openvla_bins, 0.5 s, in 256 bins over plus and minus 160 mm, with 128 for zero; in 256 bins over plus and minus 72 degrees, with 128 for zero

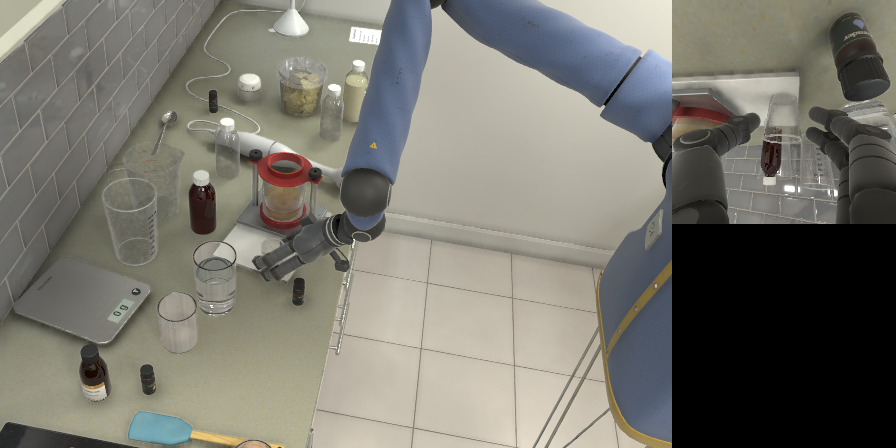R -124 62 1517, -67 26 69, -50 53 -69, 62, tips 0 -43 176, 15 42 178, -15 42 178. Base. Camera 2022, 8 -75 -66

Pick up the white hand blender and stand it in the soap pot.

162 98 86 126 128 126 106 128 128 128 128 128 128 128 128 128 128 128 128
